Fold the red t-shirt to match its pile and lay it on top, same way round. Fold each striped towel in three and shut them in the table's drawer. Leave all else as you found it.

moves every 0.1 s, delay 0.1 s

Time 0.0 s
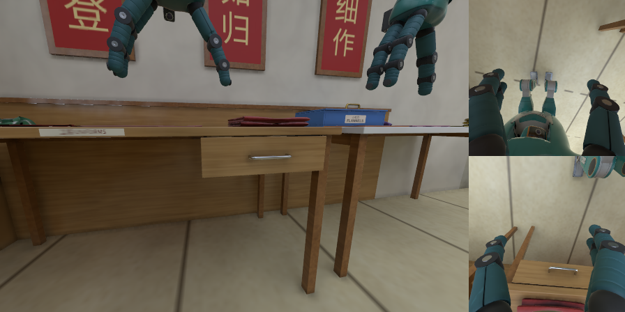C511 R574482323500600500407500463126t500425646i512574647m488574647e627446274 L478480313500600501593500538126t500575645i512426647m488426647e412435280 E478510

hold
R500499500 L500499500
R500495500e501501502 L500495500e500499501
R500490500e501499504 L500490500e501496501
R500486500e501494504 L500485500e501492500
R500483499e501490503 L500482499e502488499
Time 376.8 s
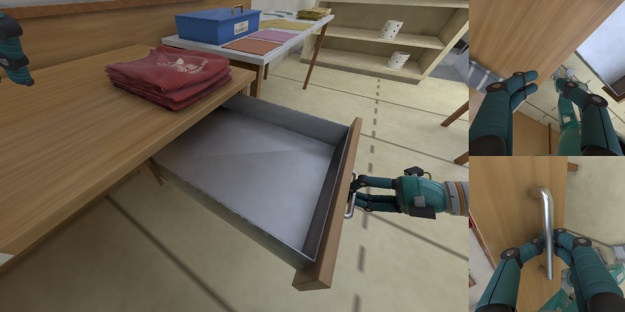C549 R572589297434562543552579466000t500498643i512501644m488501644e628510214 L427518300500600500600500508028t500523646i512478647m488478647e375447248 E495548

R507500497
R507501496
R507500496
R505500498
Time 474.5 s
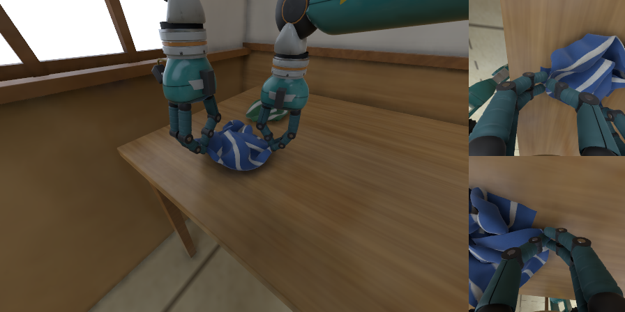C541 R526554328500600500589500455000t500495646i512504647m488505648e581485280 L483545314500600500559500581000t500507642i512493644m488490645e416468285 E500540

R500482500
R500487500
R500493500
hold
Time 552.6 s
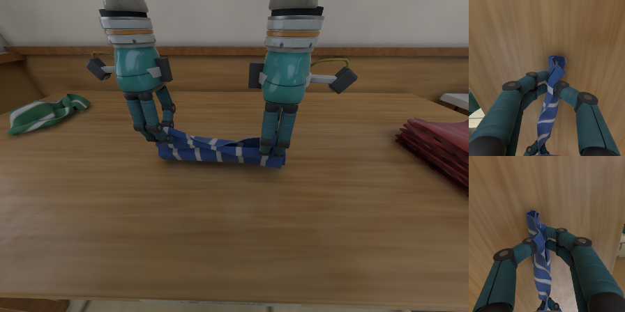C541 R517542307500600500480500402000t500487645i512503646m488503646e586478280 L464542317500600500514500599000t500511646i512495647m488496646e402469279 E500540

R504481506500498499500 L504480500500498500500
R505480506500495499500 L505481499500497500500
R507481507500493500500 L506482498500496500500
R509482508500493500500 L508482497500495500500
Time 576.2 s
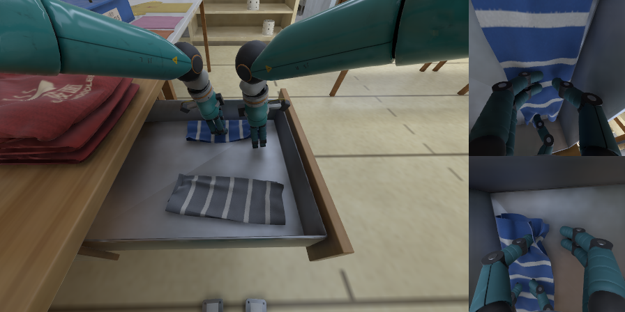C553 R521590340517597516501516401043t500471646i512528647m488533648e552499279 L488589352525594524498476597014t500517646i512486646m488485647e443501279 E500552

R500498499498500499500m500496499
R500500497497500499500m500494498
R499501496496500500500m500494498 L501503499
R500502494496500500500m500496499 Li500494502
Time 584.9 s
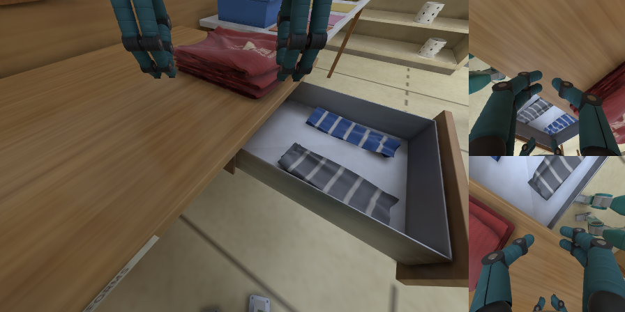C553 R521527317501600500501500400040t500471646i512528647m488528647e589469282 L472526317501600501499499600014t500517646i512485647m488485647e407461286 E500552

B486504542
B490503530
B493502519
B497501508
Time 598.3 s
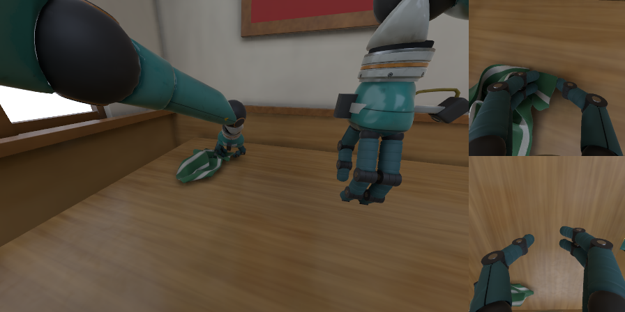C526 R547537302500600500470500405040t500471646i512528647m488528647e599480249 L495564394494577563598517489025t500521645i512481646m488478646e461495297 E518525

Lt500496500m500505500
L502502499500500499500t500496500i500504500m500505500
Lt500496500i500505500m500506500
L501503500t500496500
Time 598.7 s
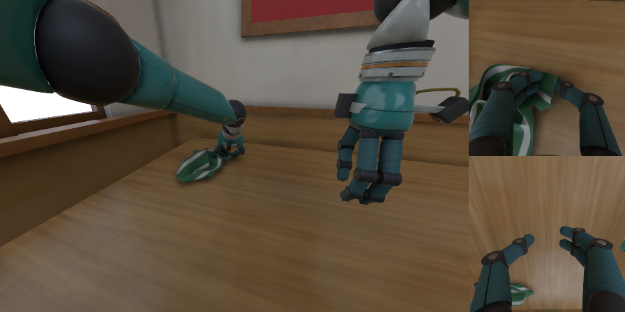C526 R547537302500600500470500405040t500471646i512528647m488528647e599480249 L495564394494577563598517489017t500516645i512485646m488480647e461495298 E518525

Lt500496500i500505500m500502499
Lt500496500i500505500
Lt500496500i500505500
Lt500496500i500505500
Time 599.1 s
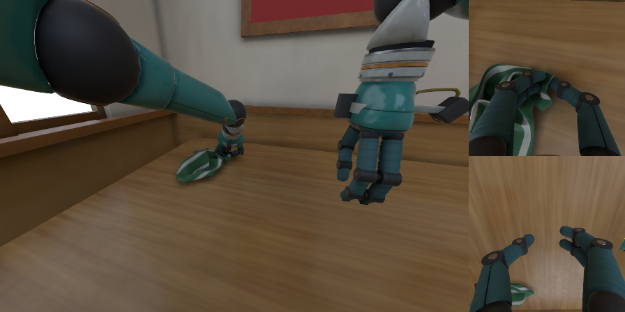C526 R547537302500600500470500405040t500471646i512528647m488528647e599480249 L495564394494577563598517489009t500512645i512490647m488481647e461495297 E518525

L501502499t500496500i500505500m500500501
Lt500496500i500505500
L501503499t500496500i500505500
Lt500495500
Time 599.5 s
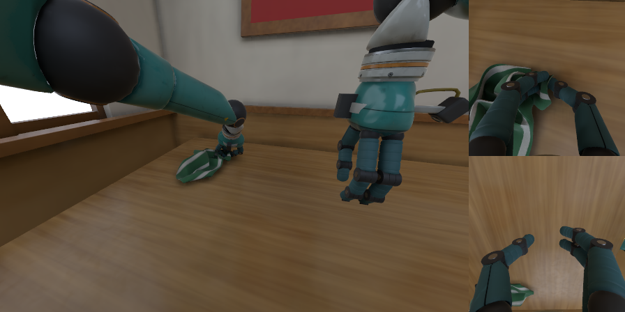C526 R547537302500600500470500405040t500471646i512528647m488528647e599480249 L495564394494577563598517489003t500508645i512495647m488480647e461495298 E518525

Lm500501499
Lt500495498i500506498m500505499
Lt500485492i500515493m500513496
Lt500477485i500522488m500521492
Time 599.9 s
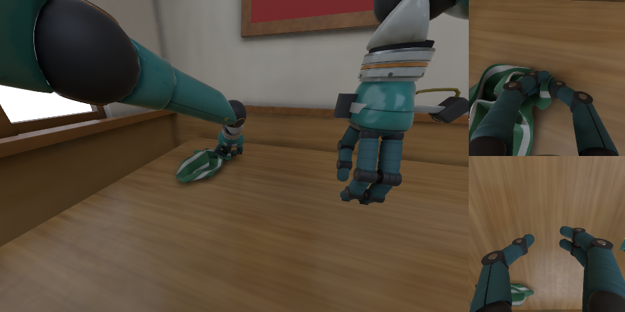C526 R547537302500600500470500405040t500471646i512528647m488528647e599480249 L495564394494577563598517489000t500506646i512496648m488481647e461495298 E518525

Lt500474483i500525486m500522491
hold
hold
Lt500479486i500522487m500515494
hold
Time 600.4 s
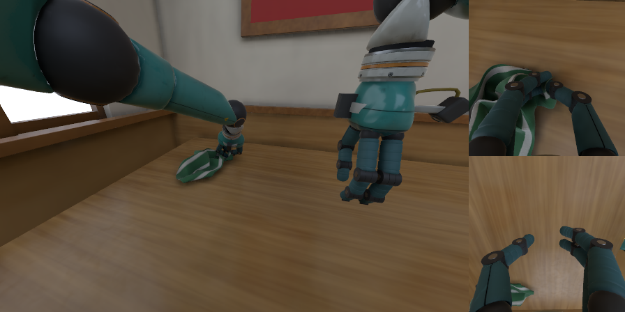C526 R547537302500600500470500405040t500471646i512528647m488528647e599480249 L495564394494577563598517489000t500500643i512499647m488489644e461495298 E518525

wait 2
R500495501501500500500 L500497499
L501492497
R500498500 L500486495
L500483494500499500500
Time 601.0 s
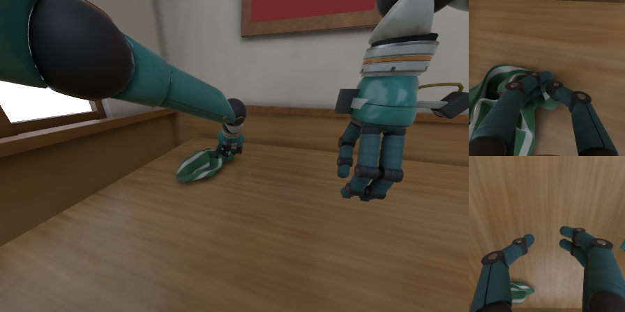C526 R547536302500600501470501405040t500471646i512528647m488528647e599479249 L496563393494577563598516489000t500500643i512499647m488490644e458493299 E518525

L500480494
L501479493
L501480493
L501482494
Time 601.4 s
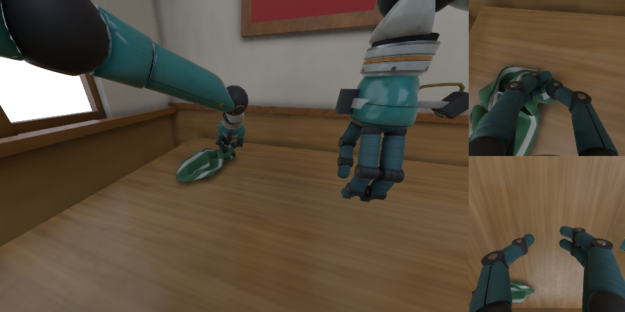C526 R547536302500600501470501405040t500471646i512528647m488528647e599479249 L496554391494577563598516490000t500500643i512499647m488490644e450486303 E518525

L501485496
L501489496
L500494498
hold
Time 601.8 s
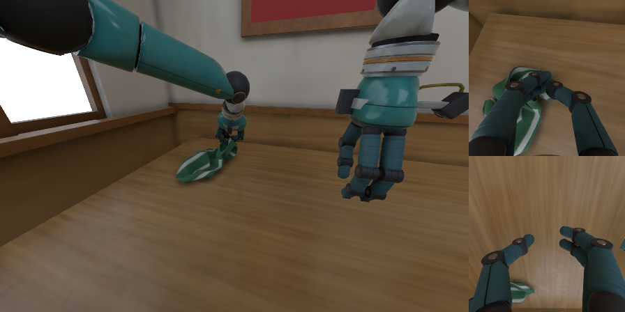C526 R547536302500600501470501405040t500471646i512528647m488528647e599479249 L496548388494577563598516490000t500500643i512499647m488490644e446481304 E518525

hold
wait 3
L501502499
hold
hold
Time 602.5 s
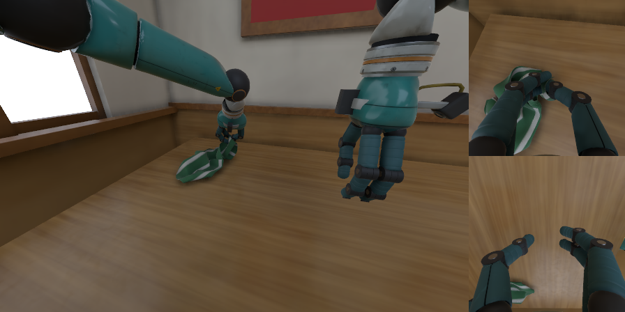C526 R547536302500600501470501405040t500471646i512528647m488528647e599479249 L496547388494577563598516490000t500500643i512499647m488490644e446481304 E518525

hold
R504497499501500501500 L500493498500498499500
R509494497501500503500 L500485495500496498500
R512494495501500504500 L500479492500495498500
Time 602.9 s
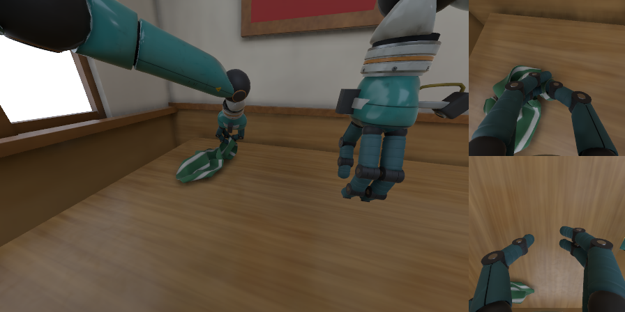C526 R548536302500600501470501405040t500471646i512528647m488528647e600479248 L496547388493577563598516491000t500500643i512499647m488490644e446480304 E518525

R513496494502500505500 L499479490500494498500
R515497494502500506500 L500476489500493497500
R517496494502500507500 L500473488499492497500
R517496494501500507500 L501470486499491497500
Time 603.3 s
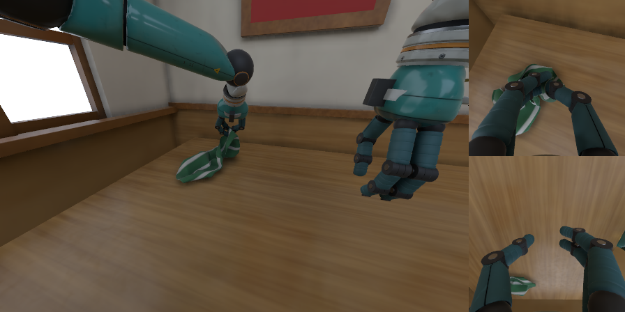C526 R553533300493600504470502405040t500471646i512528647m488528647e606479242 L496537384491577563599512499000t500500643i512499647m488490644e442474305 E518525

R518495493502500508500 L501469485499491496500
R519495493502501509500 L501467484500490496500
R519495493502501508500 L501466482499489496500
R517495494502500509500 L503465480499489496500
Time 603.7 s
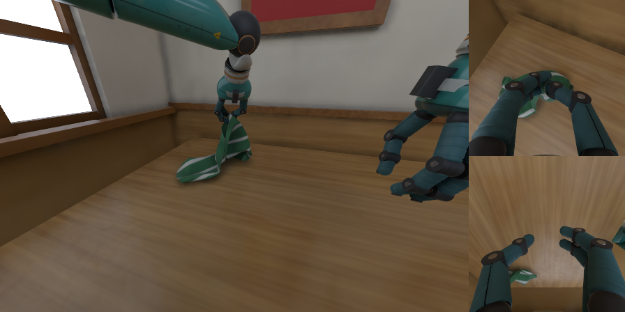C526 R561531297481598507469501405040t500471646i512528647m488528647e614479232 L496524377487578561599506513000t500500643i512499647m488490644e440466305 E518525

R517494494502500510500 L503464480499489496500
R516494495503500510500 L504464479499489495500
R514494495503500510500 L504463478500488495500
R511494496503500510500 L504464477500488495500
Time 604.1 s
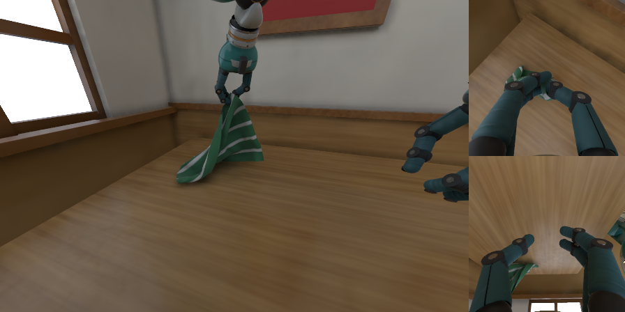C526 R568529294468594512469501405040t500471646i512528647m488528647e620480222 L498508368484580558596499528000t500500643i512499647m488490644e439458304 E518525

R508493497503501510500 L505465476499488495500
R506493499503501511500 L505466475499486495500
R505494499503500511500 L506465474499485495500
R504494499502500510500 L507467474499485494500e510479493
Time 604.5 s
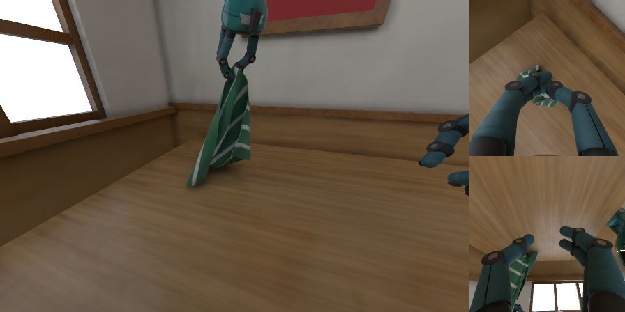C526 R572525293455588516468501405040t500471646i512528647m488528647e623481214 L499493358480582554588492546000t500499643i512499647m488491644e440450303 E518525

R503493500503500510500 L508468474499485494500e511472490
R503493501503500510500 L508470474499486495500e511468488
R504495500503500510500 L509472473499486495500e512468486
R503494501503500509500 L510473473499486495500e511469484
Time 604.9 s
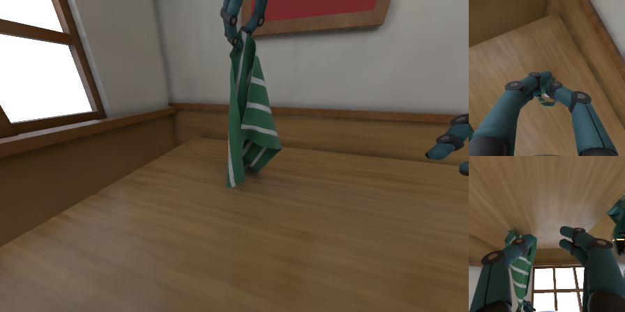C526 R573523293442579520468501405040t500471646i512528647m488528647e625483210 L502479346476584548576485564000t500499643i512500646m488491644e445438299 E518525

R503493501503500509500 L510473474500487494500e511468482
R502495501502500508500 L509477475499488495500e511471481
R502494502502500508500 L509478477499489495500e511473481
R502495501502500507500 L509480478499490496500e510477481
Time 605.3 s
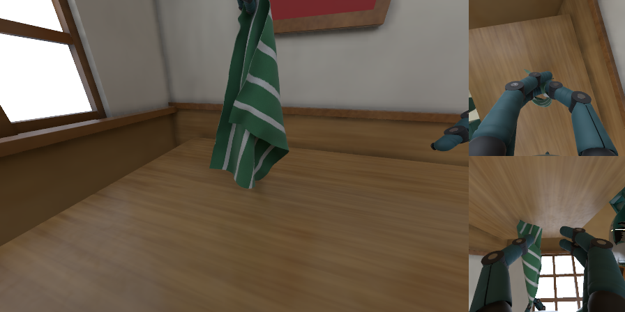C526 R574520293433570523468501405040t500471646i512528647m488528647e625486207 L506468335474587543560480577000t500499642i512500646m488491644e449425291 E518525

R502497501502500507500 L508484480499490496500e510481484
R501495502502500506500 L508483481500491496500e509482484
R501497501501500505500 L507488483500492497500e508489489
R501495502502500504500 L506488485500493497500e506492491
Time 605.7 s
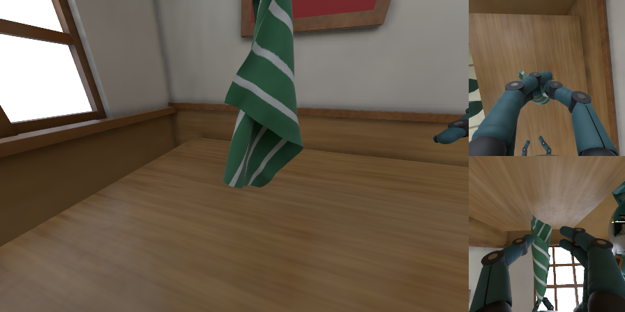C526 R575518294426562525468500405040t500471646i512528647m488528647e625489206 L510460325474589538547477585000t500499642i512500646m488491644e453416284 E518525

R500498501501500504500 L505490488499494498500e505492490
R500499501 L503495493499497499500
R500500500500500501500
hold
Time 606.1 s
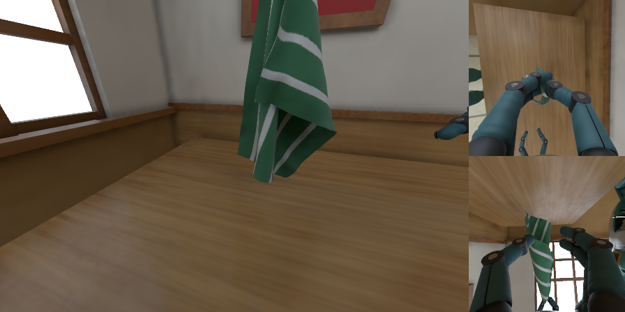C526 R575517294423558526468500405040t500471646i512528647m488528647e625490205 L512456320474590536539476589000t500499642i512501646m488491644e456413280 E518525

hold
L500499500
hold
hold
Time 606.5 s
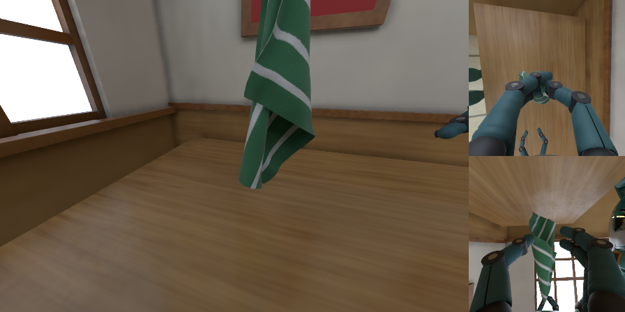C526 R575516294423558526468500405040t500471646i512528647m488528647e625490205 L512456320474590536540476589000t500499642i512501646m488491644e456413280 E518525

R500500501
hold
hold
hold
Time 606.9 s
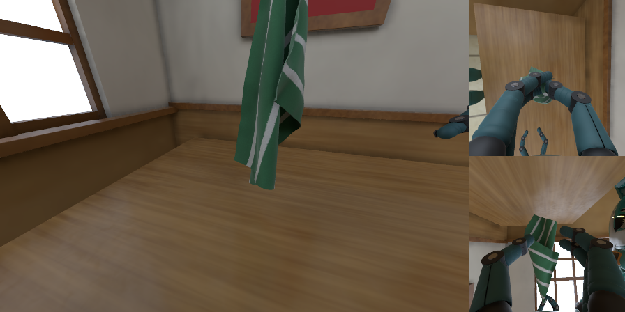C526 R575516294423558526468500405040t500471646i512528647m488528647e625490205 L512456320474590536540476589000t500499642i512501646m488491644e456413280 E518525

hold
hold
hold
E490492
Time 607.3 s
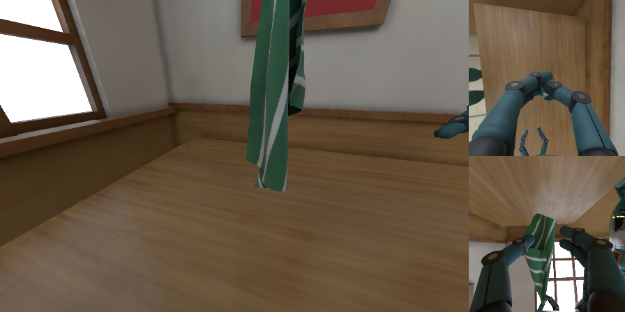C526 R575516294423558526468500405040t500471646i512528647m488528647e625490205 L512456320474590536540476589000t500499642i512501646m488491644e456413280 E518525

E468473
E442452
E430442
E440450
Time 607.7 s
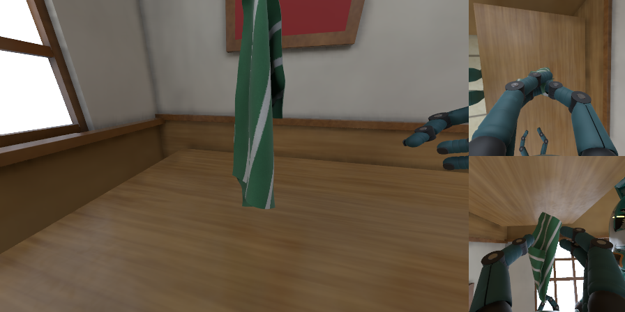C521 R567518302420558518478500402040t500471646i512528647m488528647e626492219 L502458321470590533530476592000t500499642i512501646m488491644e450415275 E512520

hold
hold
hold
hold
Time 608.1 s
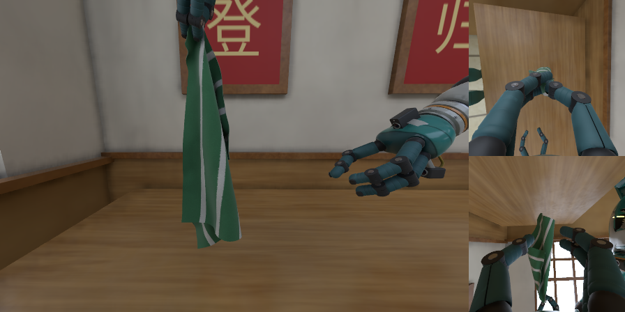C511 R550523314418558502498500400040t500471646i512528647m488528647e625496245 L483462320464590526511476597000t500499642i512501646m488491644e441419265 E500510

hold
hold
hold
hold
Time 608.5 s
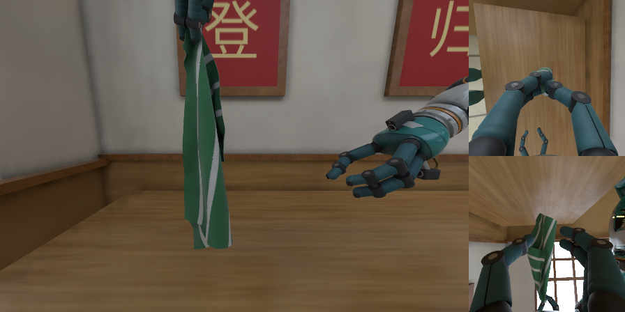C511 R550523315418558501499500400040t500471646i512528647m488528647e625496246 L482462320464590526510476597000t500499642i512501646m488491644e441420264 E500510

hold
hold
hold
hold
